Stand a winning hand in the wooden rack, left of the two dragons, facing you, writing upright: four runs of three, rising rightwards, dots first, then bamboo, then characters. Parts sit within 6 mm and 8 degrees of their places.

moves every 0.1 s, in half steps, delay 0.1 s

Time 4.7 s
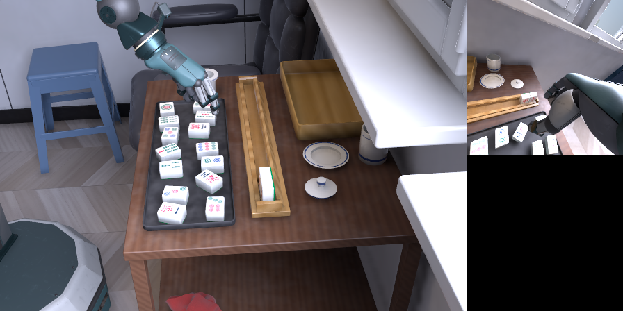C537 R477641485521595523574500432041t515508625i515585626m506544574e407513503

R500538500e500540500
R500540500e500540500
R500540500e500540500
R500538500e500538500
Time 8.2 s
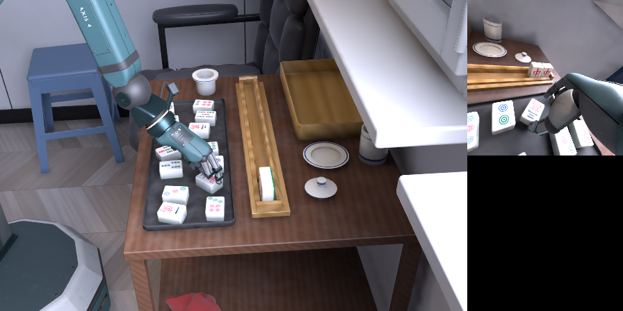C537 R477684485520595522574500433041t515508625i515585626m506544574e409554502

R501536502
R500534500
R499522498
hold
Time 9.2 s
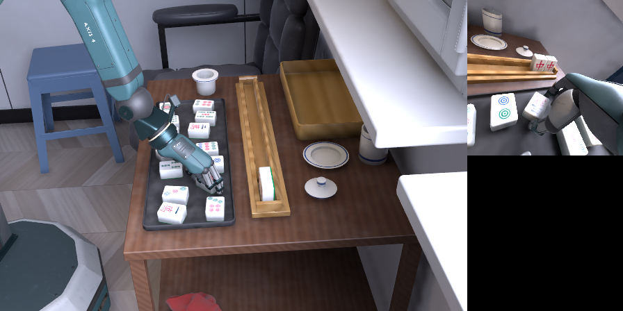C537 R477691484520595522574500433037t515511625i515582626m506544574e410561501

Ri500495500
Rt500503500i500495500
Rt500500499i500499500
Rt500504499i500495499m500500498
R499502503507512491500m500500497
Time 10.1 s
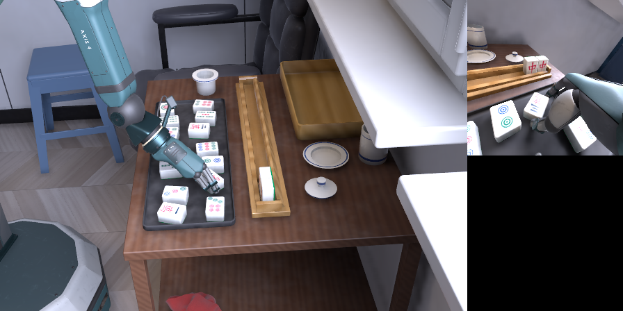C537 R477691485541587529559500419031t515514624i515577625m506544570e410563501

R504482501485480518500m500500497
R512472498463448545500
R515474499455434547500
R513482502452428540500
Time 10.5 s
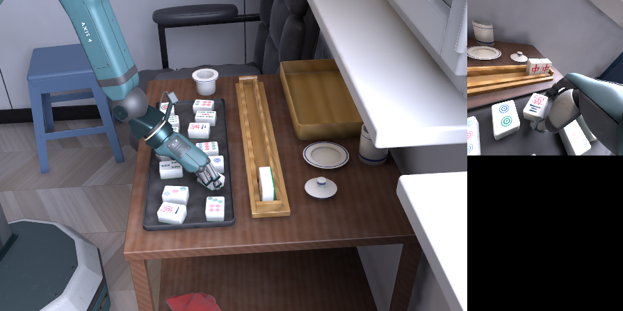C537 R477688485524594523572499431031t515514624i515577626m506544567e410560501

R514486504450424532500
R513488506447422525500
R510494509446422516500
R506498513443424507500
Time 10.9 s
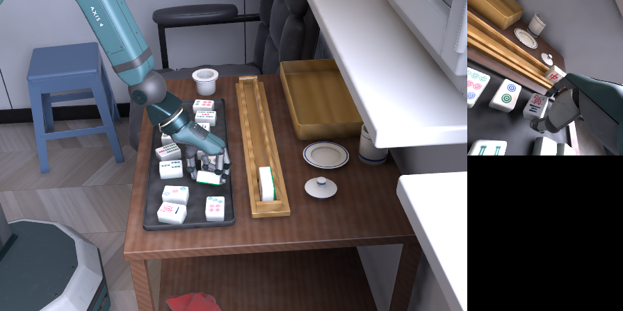C537 R479686484499600492598499479031t515514624i515577626m506544567e410556504

R503502514438426498500
R499506515435430491500
R495512516432436481500
R493514515443452482500
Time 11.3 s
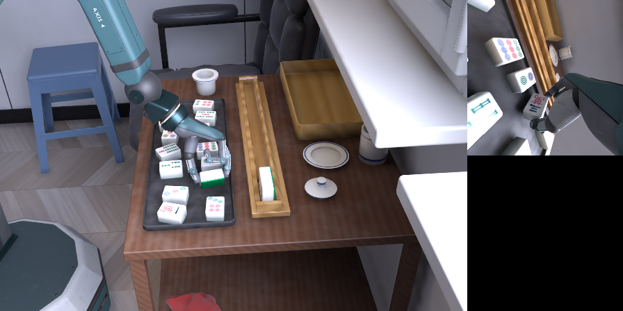C537 R480686486516586452595499531031t515514624i515577626m506544567e412557508

R491514518466472488500
R493510515487488494500
hold
R496504501500500500500t502506500
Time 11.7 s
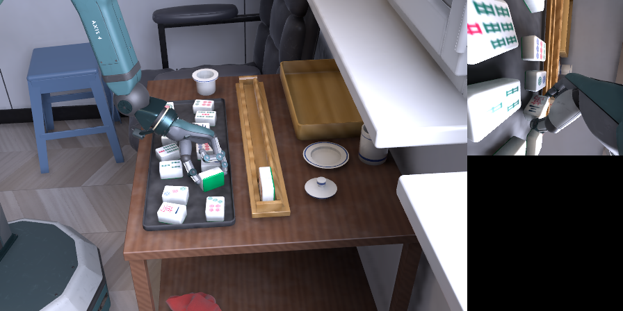C537 R479688488533572439588500548031t515514624i515577626m506544567e413563510

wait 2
R500502500t501502500i500497500
R500500500t500499500i500499500
Rt500497500i500502500
Rt500496500i500504500
Rt500495500i500507500m500500502
R500494500t500497500i500505500m500500504
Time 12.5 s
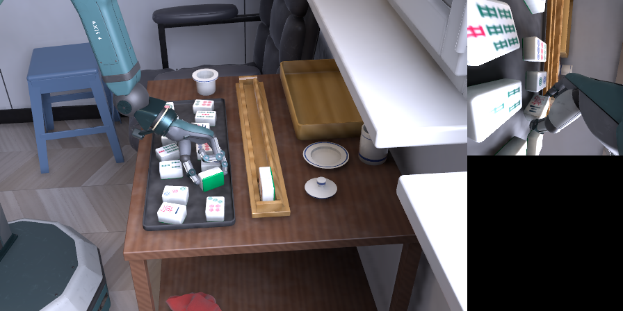C537 R479688489533572439588500548035t515512624i515580626m506544567e413563510

R501474497508506504500m500500505
R501456497518512509500m500500505
R504458492537528515500
R503474490553544518500
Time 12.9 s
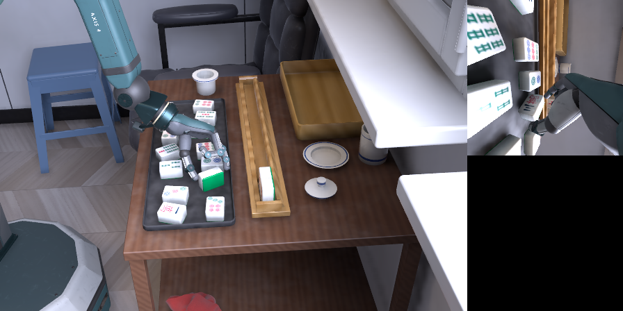C537 R479684488529577442590500544040t515509624i515585626m506544572e412557510

R504484486562560515500m500500501
R502492487563568510500
R499496485562574502500
R497498486559578494500
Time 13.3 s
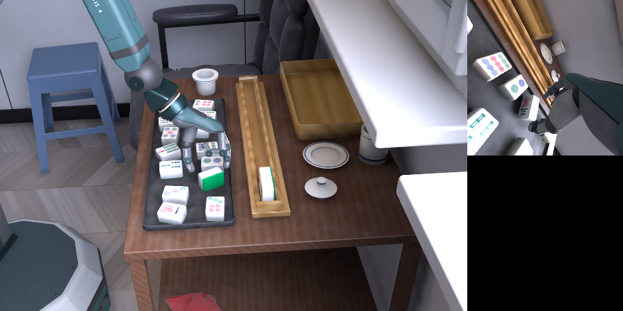C537 R479681487503596473600499506040t515509624i515585626m506544574e410551507

R493498486556580485500
R489500487552580478500
R485502488550578468500
R484504491548574460500
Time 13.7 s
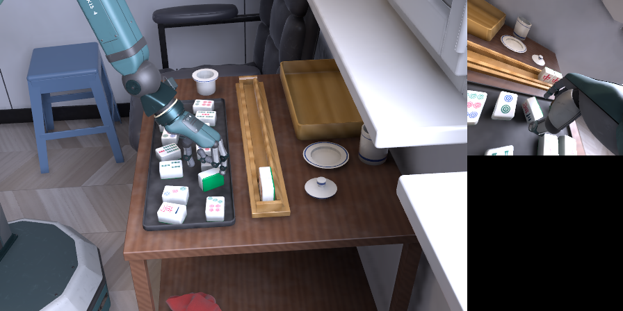C537 R478680486507599512587500451040t515509624i515585626m506544574e409550504

R482506491546570448500
R481508494542560445500
R486506496527536461500
R495504498511514483500
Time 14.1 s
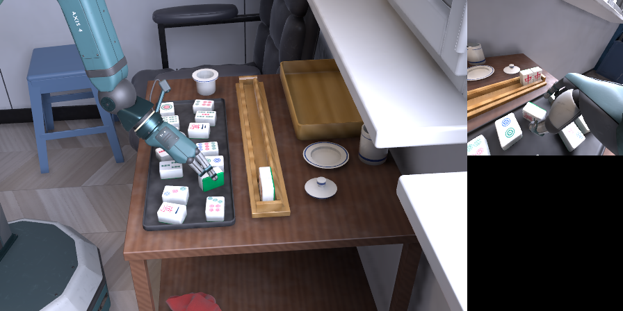C537 R476681485549582530553500415040t515509624i515585626m506544574e409555501

hold
R500500500
hold
hold
hold
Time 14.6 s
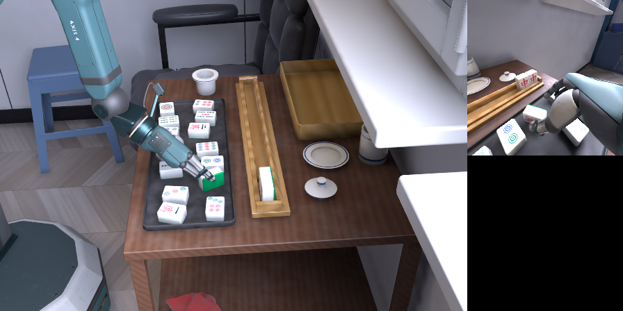C537 R475681485557576531548500412040t515509624i515585626m506544574e409557500

hold
R500518500t500511500i500489500
R500536500499500498500
R499544498501502497500t500505500i500494500
R499540498t501504499i501496499m500500499
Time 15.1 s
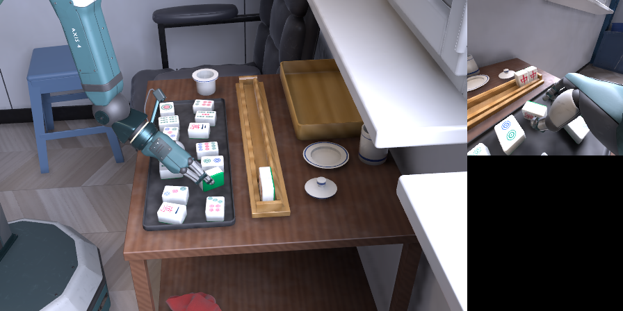C537 R476686485557576531548500412027t515518625i515576626m506543574e410561500

R497526499t500502500i500497500m500500501
Rt500503500i500498500m500500501
Rt500502500i500496500m500500499
Rt500499500i500499500m500500499
Rt500504500i500494500m500501500
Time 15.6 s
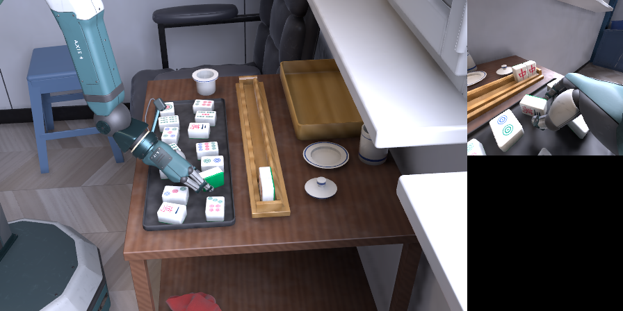C537 R475690485558576531547500412022t515521624i515572626m506543574e410567500

Rm500500501
Rt500505500i500494500
Rt500504500i500494500
Rt500504500i500494500
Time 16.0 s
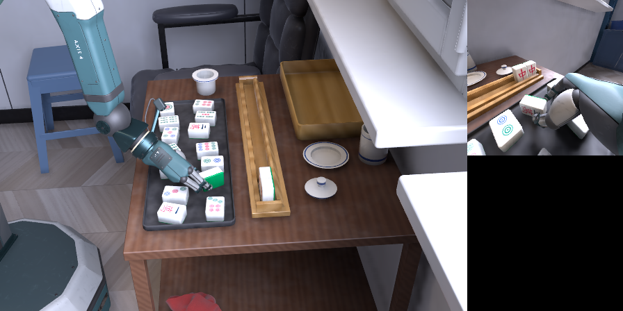C537 R475690485558576531547500412015t515524624i515566626m506543574e410566500

Rt500504500i500494500
Rt500502500i500496499
Rt500505499i501494498m500500497
R502498499497496503500
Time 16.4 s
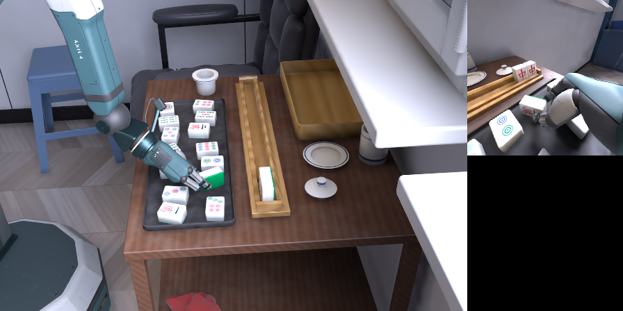C537 R475690485558576531547500412013t515525625i515563626m506543574e410566500

R508484497481478526500t500508498i501493498m500500497
R513468495466456548500m500500497
R518464496456440556500
R518470498454430550500t501507499m500500497
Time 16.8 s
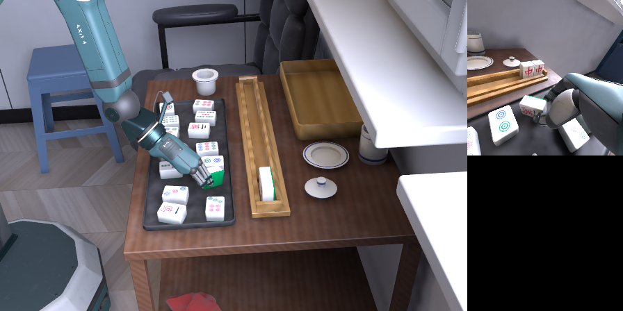C537 R476686484534590526564498423012t515526624i515563626m506544570e410560500

R518478502452426540500
R516484505449424530500m500500497
R513490508448422520500
R514492510445422513500
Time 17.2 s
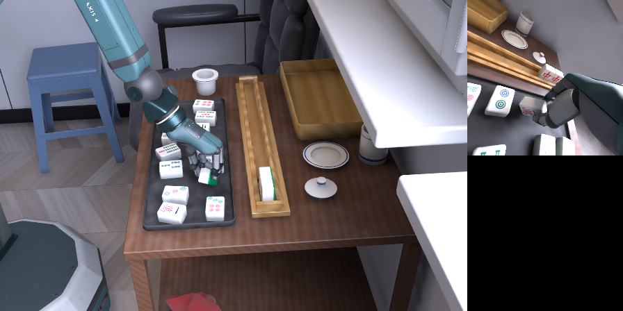C537 R478683483501600499595499467012t515526625i515563626m506544567e410553503

R510498516441422506500
R505502520438426498500
R498510520437434490500
R496512520440444485500
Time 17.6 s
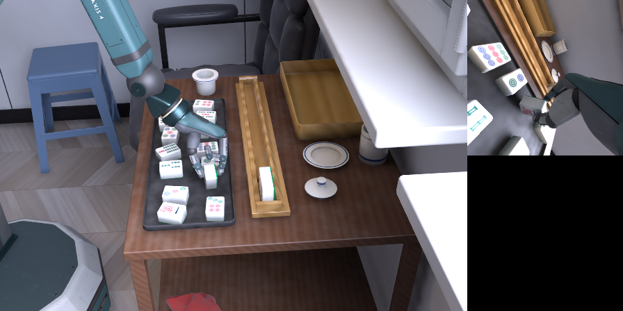C537 R480682485510591459598499522012t515526625i515563626m507544566e411554506

R492514520462464488500
R491512518489488498500
R496508508524518509500
R506500498549542515500
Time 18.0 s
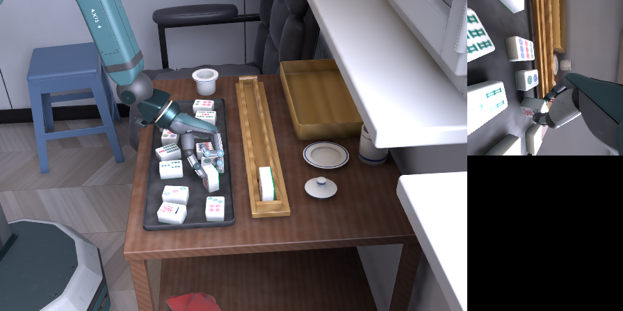C537 R479684488524580445591500541012t515526625i515563626m507544566e412557509

R507498491560558515500
R505498490560564509500
R503498490556568502500
R503494490549564496500
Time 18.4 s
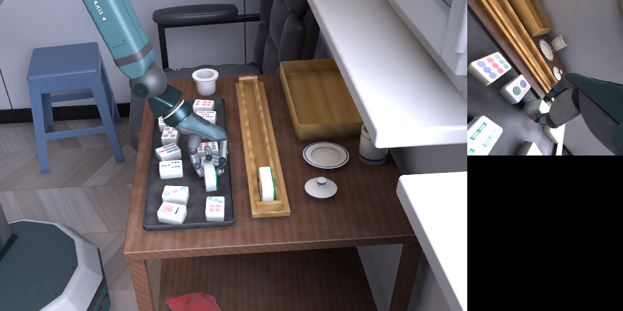C537 R480685487501598478600499500012t514526625i515563626m507544566e411555507

R506470494530540496500
R515444499510512499500
R537446504496490501500
R562468508488478502500
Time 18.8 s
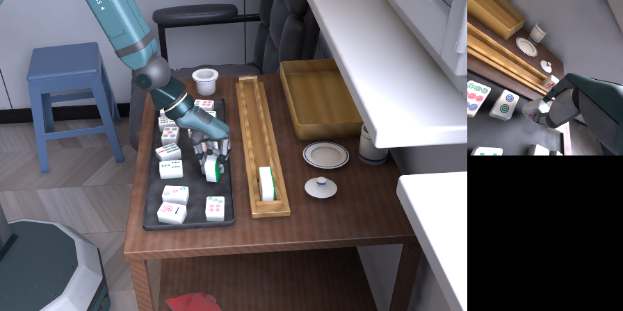C537 R482677487499600495597500477012t515526625i515563626m507544566e410550506

R584488511484472503500
R593496512484470501500
R594500514481470500500
R587500514483472500500
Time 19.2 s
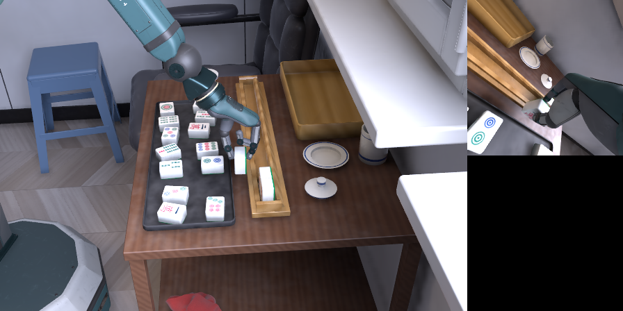C537 R499675489499599484600500496012t515526625i515563626m507544566e412556509

R556500508489482499500
R521498505
hold
hold
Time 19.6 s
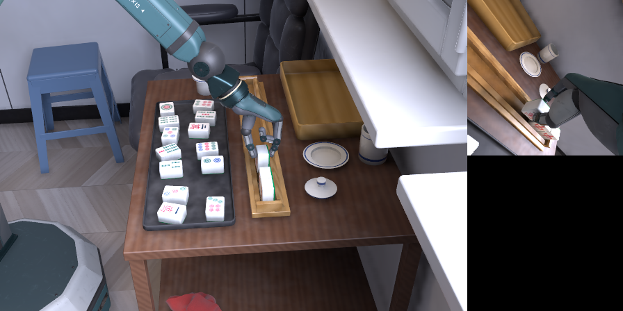C537 R509675491501597478600501507012t515526625i515563626m507544566e414566512

R500500500499500498500
hold
hold
R502518493504506501500
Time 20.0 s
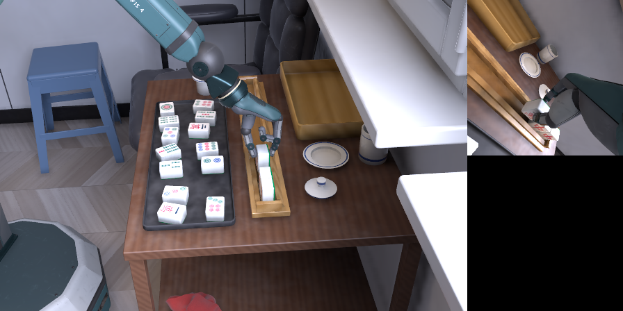C537 R509675491502597477600500507012t515526625i515563626m507544566e414566512

R506536487506510500500
R504538488504508501500
R502526493
R499512498
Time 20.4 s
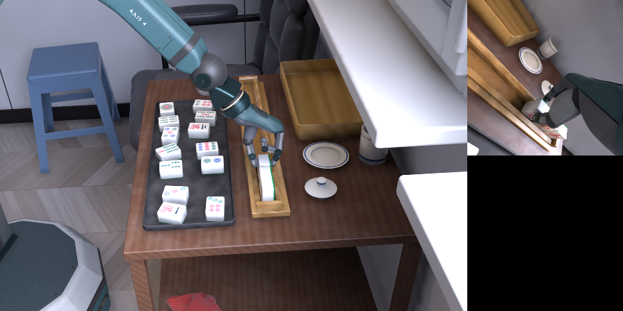C537 R510681489500598480600500502012t515526625i515563626m507544566e414573511

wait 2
R500502500t501506499i501495499
Rt500502500i500498500
R500500500t500499500i500501500
Rt500497500i500503500
Rt500495500i500505500
R498496501t500484499i500518499m500500502
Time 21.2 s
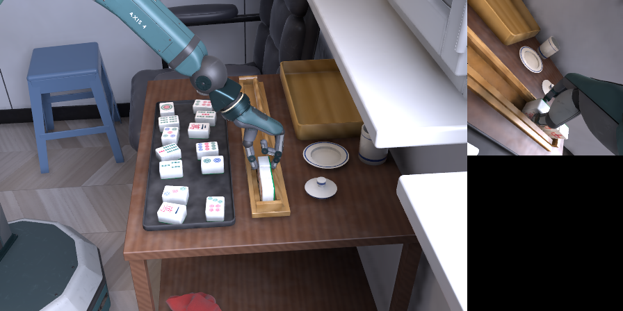C537 R510682489500598480600500502015t515524625i515564626m507544566e414574511

R494474506502502499500t500484499i500520499m500501504
R487454517t500489500m500500506
R472458541506504500500t500496500i500506500m500500505
R452476563511506501500m500499504
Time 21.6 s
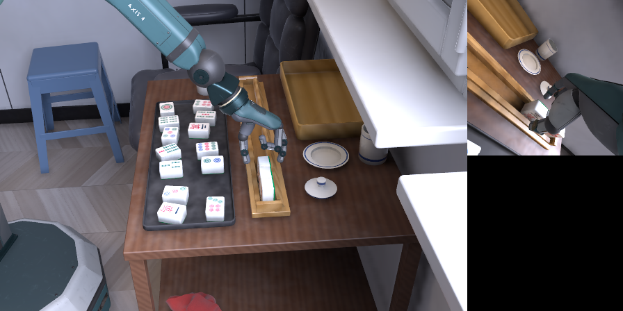C537 R508677490501598481600499501040t515509624i515584625m506544570e414567511

R440492578513506502500
R436498585513506502500
R435502588513506502500
R435506588515506499500
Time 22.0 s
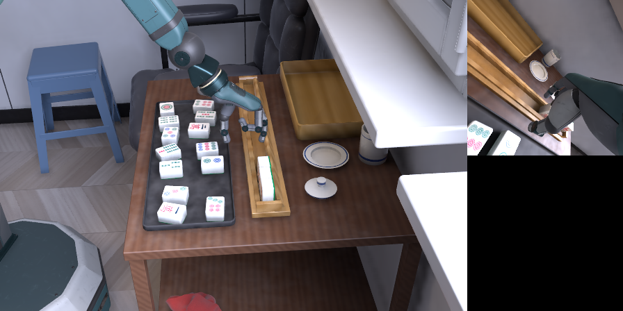C537 R497674505500599489600499497041t515508624i515585625m506543574e413553517

R438512585513504500500
R440518582513504502500
R443524579513502500500
R444532577513502500500
